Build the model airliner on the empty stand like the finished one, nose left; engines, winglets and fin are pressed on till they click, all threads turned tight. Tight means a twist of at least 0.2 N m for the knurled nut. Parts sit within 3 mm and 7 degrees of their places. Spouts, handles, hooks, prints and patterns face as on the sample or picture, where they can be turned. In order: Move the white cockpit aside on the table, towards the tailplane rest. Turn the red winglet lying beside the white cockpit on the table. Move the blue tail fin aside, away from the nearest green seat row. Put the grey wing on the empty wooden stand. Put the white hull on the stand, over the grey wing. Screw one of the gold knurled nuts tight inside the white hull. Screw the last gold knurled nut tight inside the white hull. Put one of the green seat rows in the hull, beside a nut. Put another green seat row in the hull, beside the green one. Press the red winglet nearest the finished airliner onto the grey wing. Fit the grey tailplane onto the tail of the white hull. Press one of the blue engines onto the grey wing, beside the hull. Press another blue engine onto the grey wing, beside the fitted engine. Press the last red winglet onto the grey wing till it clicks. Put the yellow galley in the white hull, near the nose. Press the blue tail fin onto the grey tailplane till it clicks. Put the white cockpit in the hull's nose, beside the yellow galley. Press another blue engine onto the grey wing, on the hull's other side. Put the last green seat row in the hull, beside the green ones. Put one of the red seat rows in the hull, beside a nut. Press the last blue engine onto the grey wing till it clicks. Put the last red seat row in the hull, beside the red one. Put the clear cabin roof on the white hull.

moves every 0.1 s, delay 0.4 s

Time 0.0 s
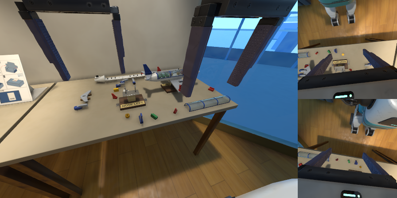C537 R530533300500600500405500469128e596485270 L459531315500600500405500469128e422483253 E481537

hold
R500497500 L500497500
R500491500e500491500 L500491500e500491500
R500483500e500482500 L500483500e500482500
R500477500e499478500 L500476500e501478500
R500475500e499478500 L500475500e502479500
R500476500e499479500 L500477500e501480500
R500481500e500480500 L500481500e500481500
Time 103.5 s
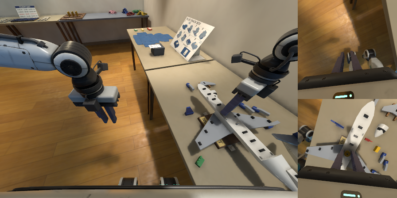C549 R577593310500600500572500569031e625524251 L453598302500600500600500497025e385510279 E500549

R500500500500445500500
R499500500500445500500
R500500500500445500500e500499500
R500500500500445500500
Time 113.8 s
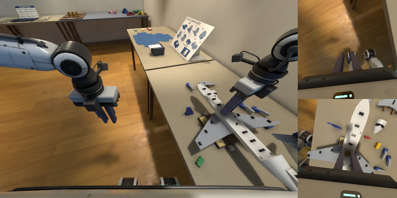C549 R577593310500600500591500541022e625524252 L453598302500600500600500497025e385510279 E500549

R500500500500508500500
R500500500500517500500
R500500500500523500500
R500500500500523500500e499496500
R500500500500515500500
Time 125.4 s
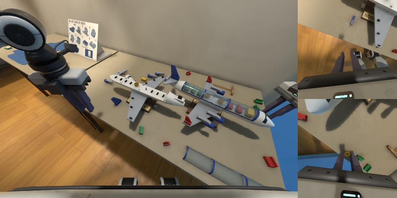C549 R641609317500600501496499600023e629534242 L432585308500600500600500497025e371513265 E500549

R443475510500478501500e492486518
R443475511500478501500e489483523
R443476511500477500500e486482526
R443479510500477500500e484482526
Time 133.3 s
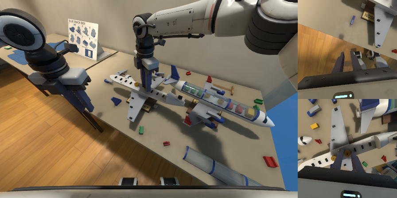C549 R491592346500600500567500426031e546512297 L432585308500600500600500497025e371513265 E500549

R500500500500444500500
R500500500500444500500
R500500500500443500500
R500500500500443500500e502504501
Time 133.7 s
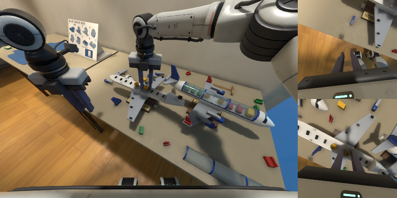C549 R491592346500600500600500504031e548515299 L432585308500600500600500497025e371513265 E500549

R500500500500444500500
R500500500500444500500
R500501500500443500500
R500500500500443500500
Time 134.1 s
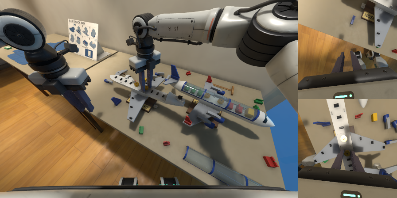C549 R491592346500600500562500579031e549518300 L432585308500600500600500497025e371513265 E500549

R500500500500444500500
R500500500499444500500
R500500500499444500500e499502500
R500500500500443500500
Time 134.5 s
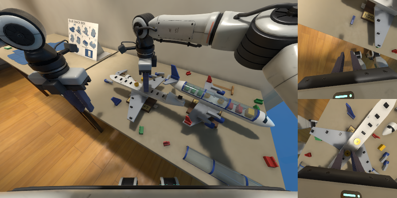C549 R491592346500600500480500598031e550521300 L432585308500600500600500497025e371513265 E500549

R500500500501443500500
R500500500500444500500
R500500500500444500500
R500500500500443500500
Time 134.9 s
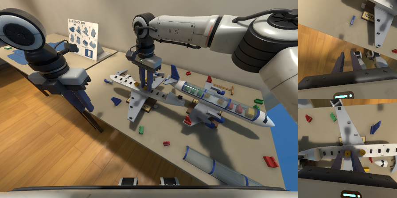C549 R491592346500600500413500548031e551522301 L432585308500600500600500497025e371513265 E500549

R500500500500456500481
R500500500500480500500
hold
hold
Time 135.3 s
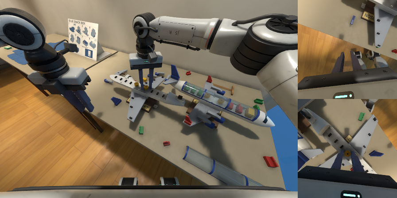C549 R491592346500600500406500465031e551524301 L432585308500600500600500497025e371513265 E500549

R501500500500500499500
hold
R501500500500512500500
R501500500500534500500
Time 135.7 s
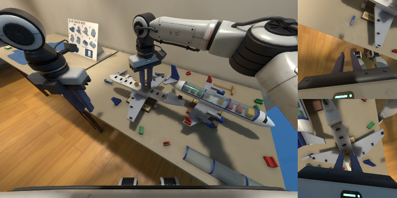C549 R491592346500600500414499449022e551525301 L432585308500600500600500497025e371513265 E500549

R501500500500549499500
R501500500500554499500e498492498
R501500500500554500500
R501500500500554499500
R501500500500554499500
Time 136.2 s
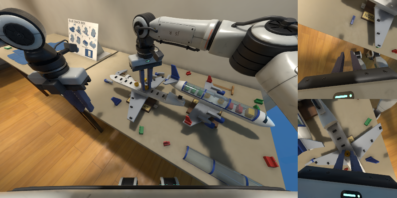C549 R491592346500600500402500480022e551524301 L432585308500600500600500497025e371513265 E500549

R501500500500554500500
R501500500500554500500
R501500500500554500500
R501500500499554500500
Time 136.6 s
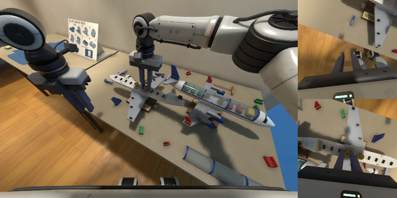C549 R491592346500600500419500558022e551522301 L432585308500600500600500497025e371513265 E500549

R501500500499554500500
R501500500500554500500e498492498
R501501500500554500500
R501501500499554500500
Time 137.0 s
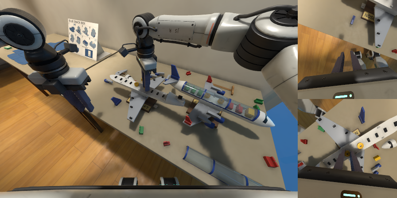C549 R491592346500600500488500599022e550520300 L432585308500600500600500497025e371513265 E500549

R501500500499554500500
R501500500500554500500
R501500500500554500500
R501501500500554500500
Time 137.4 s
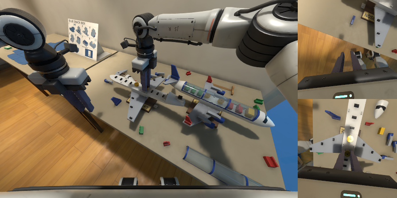C549 R491592346500600500565500576022e549517299 L432585308500600500600500497025e371513265 E500549

R501501500500554500500e496491497
R501501500500554500500
R501500500500554500500
R501500500500553500500
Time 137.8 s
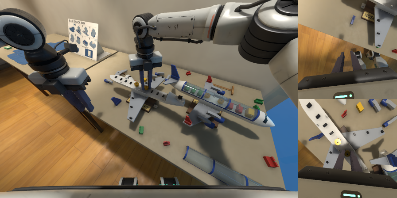C549 R491592346500600500600500504022e548515299 L432585308500600500600500497025e371513265 E500549

R500501500500553500500
R500501500500554500500
R500501500500554500500
R500501500500554500500
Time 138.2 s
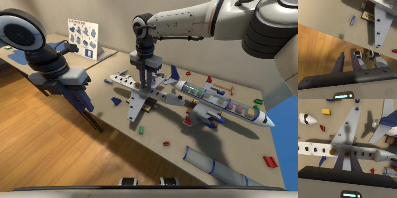C549 R491592346500600500571500429022e546512297 L432585308500600500600500497025e371513265 E500549

R500501500500554500500e492490494
R500500500500541500500
R500500500500519500500
R500500500500505500500
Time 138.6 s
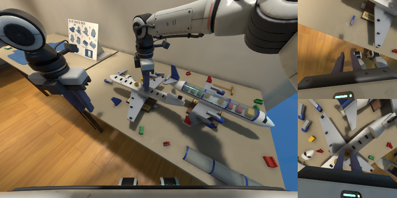C549 R491592346500600500496500400022e544509296 L432585308500600500600500497025e371513265 E500549

hold
hold
R500500500500500500510
R500500500500500500509
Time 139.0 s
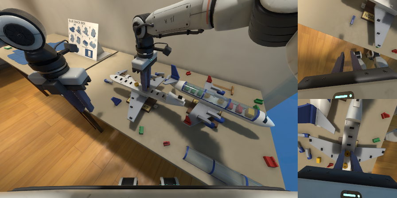C549 R491592346500600500450500413022e542507295 L432585308500600500600500497025e371513265 E500549

hold
hold
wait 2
R500500500500487500500
R500500500500464500500
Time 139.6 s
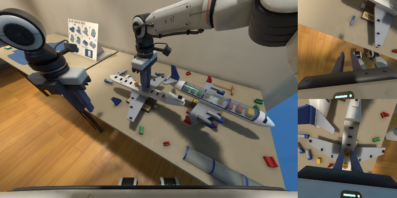C549 R491592346500600500450500413031e542507295 L432585308500600500600500497025e371513265 E500549

R501501500500450500500
R500500500500446500500
R500500500500445500500
R500500501500445500500
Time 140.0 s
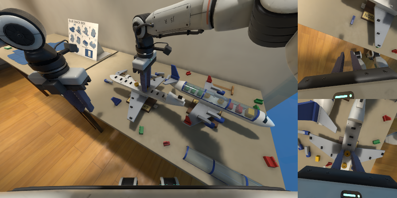C549 R491592346500600500474500404031e543508295 L432585308500600500600500497025e371513265 E500549

R500500500500445500500
R500500500500445500500
R500500500500445500500
R500500500500445500500
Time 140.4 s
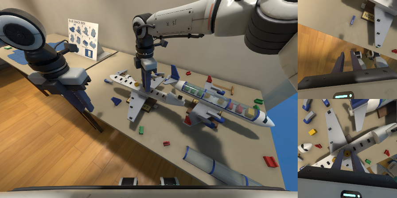C549 R491592346500600500554500416031e546511297 L432585308500600500600500497025e371513265 E500549

R500500500500445500500
R500501500500445500500
R500500500500445501500e503504502
R500500500500445500500
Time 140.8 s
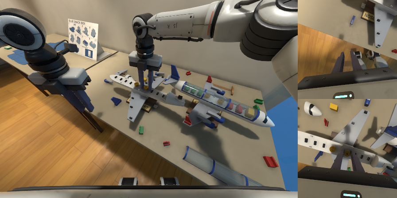C549 R491592346500600500599500485031e548515299 L432585308500600500600500497025e371513265 E500549

R500500500500445500500
R500500500500445500500
R500500500500445500500
R500500500500445500500
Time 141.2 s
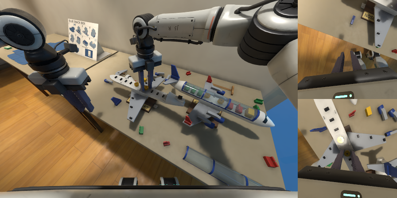C549 R491592346500600500577500564031e549517299 L432585308500600500600500497025e371513265 E500549

R500500500500445500500
R500500500500445500500
R500500500500445500500
R500500500500445500500e499502501
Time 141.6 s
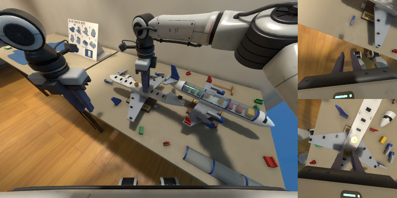C549 R491592346500600500503500600031e550520300 L432585308500600500600500497025e371513265 E500549

R500501500500445500500
R500500500500445500500
R500500500500445500500
R500500500500445500500
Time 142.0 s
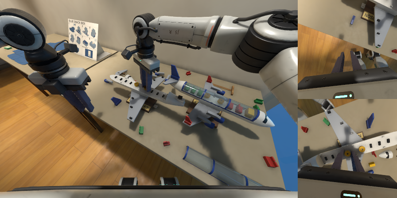C549 R491592346500600500428500569031e551522301 L432585308500600500600500497025e371513265 E500549

R500500500500457499481
R500500500500480500500
R500500500500495500500
hold
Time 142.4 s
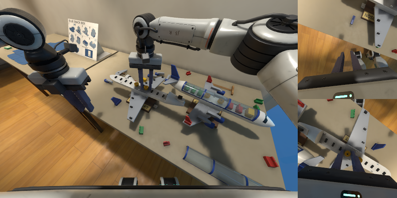C549 R491592346500600500400500492031e551524301 L432585308500600500600500497025e371513265 E500549

hold
hold
R501500500500513500500
R501500500500535500500
